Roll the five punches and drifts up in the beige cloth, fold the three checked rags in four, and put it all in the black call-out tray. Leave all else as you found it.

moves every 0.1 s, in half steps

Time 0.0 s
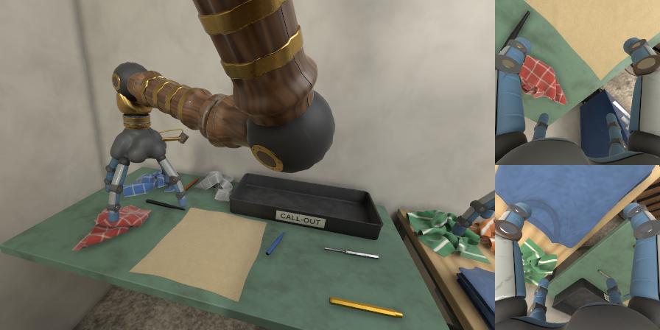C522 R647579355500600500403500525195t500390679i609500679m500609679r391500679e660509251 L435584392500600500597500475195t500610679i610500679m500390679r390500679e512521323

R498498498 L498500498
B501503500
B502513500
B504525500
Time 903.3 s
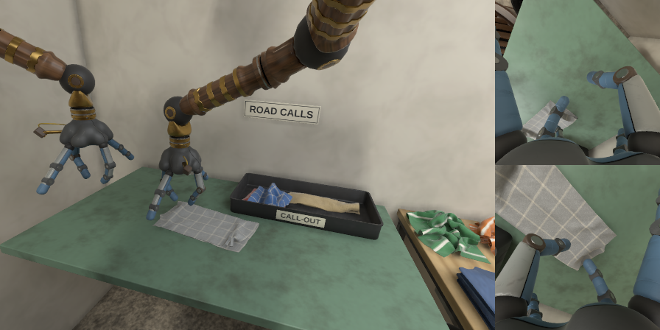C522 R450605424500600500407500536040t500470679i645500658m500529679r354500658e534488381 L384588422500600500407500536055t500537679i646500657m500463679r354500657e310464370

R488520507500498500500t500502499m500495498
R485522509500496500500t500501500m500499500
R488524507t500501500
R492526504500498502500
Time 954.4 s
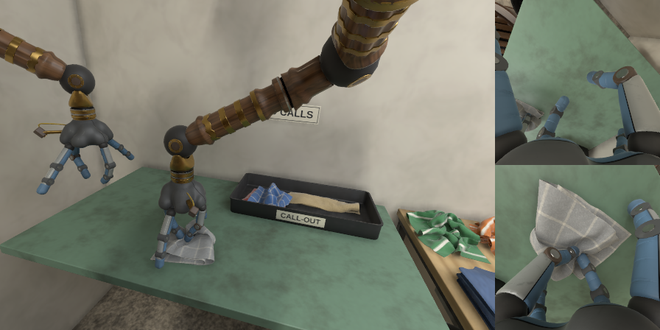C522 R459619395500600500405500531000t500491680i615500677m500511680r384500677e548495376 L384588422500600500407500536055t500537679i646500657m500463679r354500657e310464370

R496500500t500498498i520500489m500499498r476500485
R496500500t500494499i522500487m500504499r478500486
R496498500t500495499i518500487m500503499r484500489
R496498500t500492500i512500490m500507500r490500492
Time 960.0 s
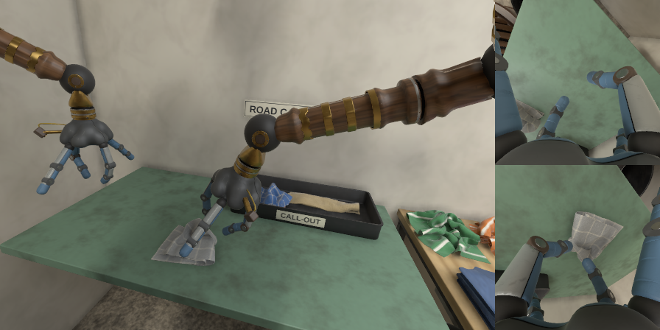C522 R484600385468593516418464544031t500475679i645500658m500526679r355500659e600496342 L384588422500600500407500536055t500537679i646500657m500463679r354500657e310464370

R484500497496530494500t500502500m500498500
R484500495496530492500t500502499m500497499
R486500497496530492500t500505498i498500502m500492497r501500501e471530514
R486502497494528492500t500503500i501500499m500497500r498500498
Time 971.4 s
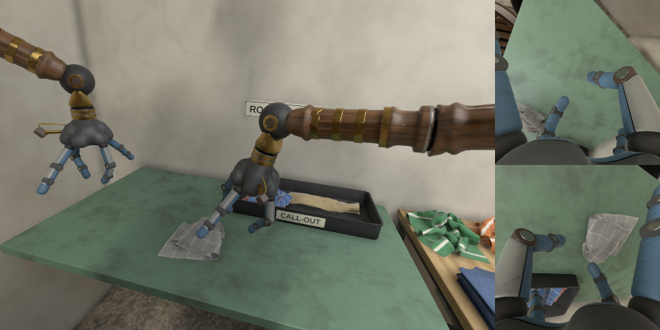C522 R500598389474596509425474561066t500457678i643500660m500543678r359500662e602514325 L384588422500600500407500536055t500537679i646500657m500463679r354500657e310464370

R523500491508470508500
R525500491508472508500m500501501
R521500491508476506500
R516498493506482504500
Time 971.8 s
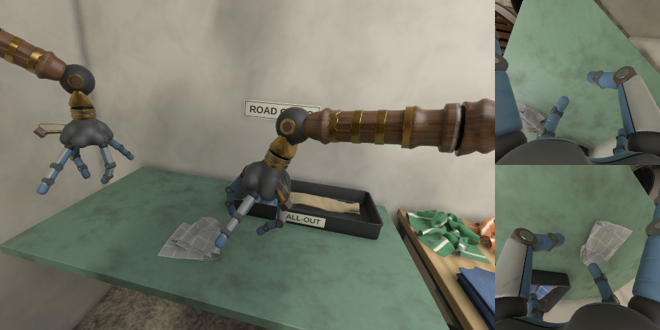C522 R504598388468594509416467543070t500455679i646500658m500545679r354500658e607510320 L384588422500600500407500536055t500537679i646500657m500463679r354500657e310464370

R508498494504490504500
hold
R500500498
hold
Rm500499500 Lt500499500
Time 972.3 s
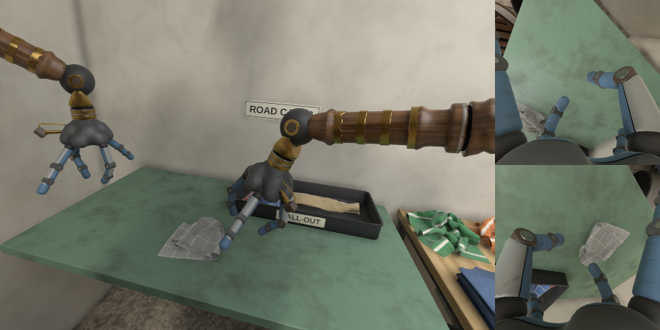C522 R504598388466594509415466540070t500455679i646500658m500545679r354500658e608510318 L384588422500600500407500536055t500537679i646500657m500463679r354500657e310464370

Rt500505500m500495500 L508498494t500494500m500504500
R502498496500498498500 L517498489500498500500
R506498496t500505500m500495500 L529498484500496500500m500504500
R508498494500498496500t500501500m500498500 L541498478500496500500m500501500
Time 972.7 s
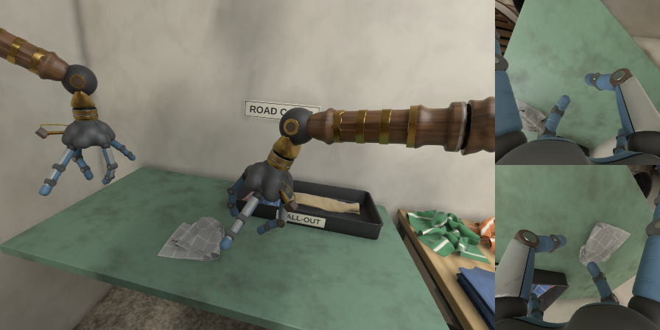C522 R505598388467594509414466539061t500460679i646500658m500541679r354500658e608509319 L387588420500600500406500534046t500531679i646500657m500466679r354500657e311465371

R508500494500498496500t500504499i498500502m500494498r501500501 L550500473500496500500t500496498i498500502m500505498r502500502
R508500494500498496500t500502500i500500499m500498500r500500499 L552502473500496500500t500499500i499500500m500502500r500500501
R508498492498498496500t500503499i499500500m500495498r501500500 L550502473500496500500t500497499i499500501m500503499r501500501e521514525
R508498492498498496500t500506498i497500503m500491497r503500503 L550502473500496500500t500495498i497500503m500507497r505500504
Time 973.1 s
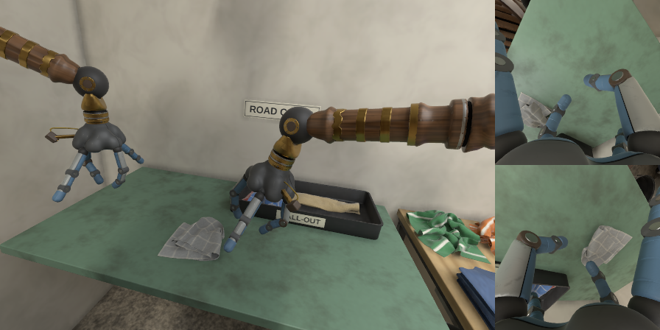C522 R506598387470595507413469538055t500463678i643500660m500537678r357500660e609508320 L398589415500600500405500531041t500529679i643500660m500469678r354500658e315468375

R508498492500498496500t500501500i503500497m500498500r497500498 L550504473500494500500t500502500i504500496m500500501r500500499
R508498492500496496500t500504499i502500498m500495499r498500498 L550504473500494500500t500503501i503500497r496500496
R508498492500496496500t500497502i504500496m500506503r496500496 L550504471500496500500r493500494
R506498492500498496500m500505502 L548506473500496500500
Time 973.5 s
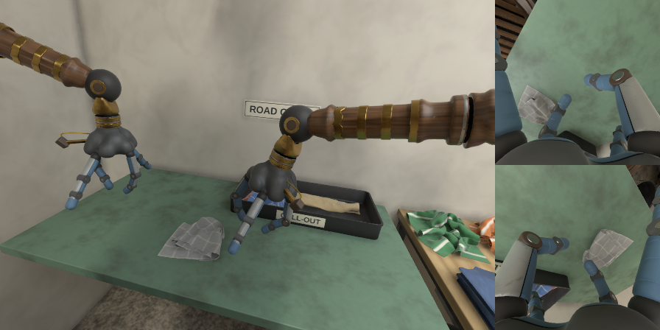C522 R508598386473596507411472536046t500466678i644500660m500532677r358500662e609506320 L409590409500600500404500527041t500530679i646500658m500470679r358500662e320473380

R509498490500498496500 L548508473500494498500
R509498490500498496500t500500501m500500501 L548506473500494498500m500501500
R508498492498498496500t500505500m500495500 L548506473500496500500t500498499m500502499e533526526
R508498492498498496500t500506500 L548508471500494500500t500495498i497500503m500507497r502500501e533524526
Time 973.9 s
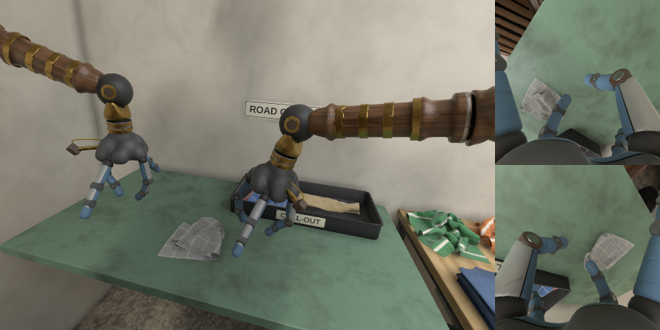C522 R510598384475597506410475535053t500464679i646500658m500536679r359500662e610505321 L418591404500600500403500523041t500530679i646500657m500470679r354500658e325479385

R510500493500496496500t500503499m500497499 L548510471500494500500t500499499i500500501m500502499r500500499
R511500491500496494500t500504498i499500501m500494498r496500497 L546510471500496500500t500497499i497500503m500506498r501500501
R509498488498498494500t500502500i501500500m500497500r495500496 L546510471500496500500t500494497i495500504m500509496r502500502
R507498488498498496500t500503499i499500501m500496498r497500497 L546512471500496500500t500492497i491500508m500511495r505500504
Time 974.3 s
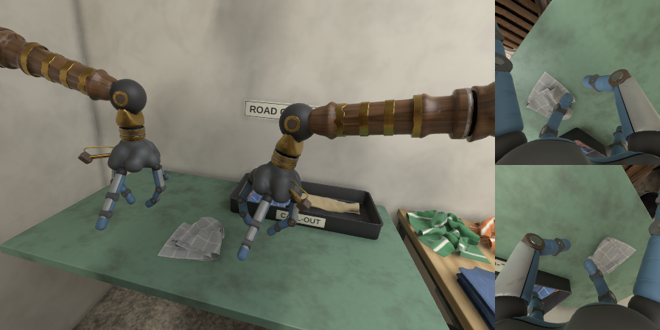C522 R512598383479598505408479533040t500470678i646500658m500530678r356500659e610503322 L429594397500600500402500519030t500526677i643500660m500476676r358500661e333486389

R509498490500498496500t500506498i494500505m500492497r502500502 L544514470500496500500i491500507m500509496r509500507
R509498488500498494500t500500501i500501500m500501501r498500498e502488508 L544514470500496500500t500505503i505500495m500494504r495500495
R509500488t500498501i505500496e501484510 L544514470500496500500t500503502i504500496m500497503r494500495
R509500488498498496500i503500497r497500497e500490508 L544516470502494498500t500506504i509500492m500489506r491500492
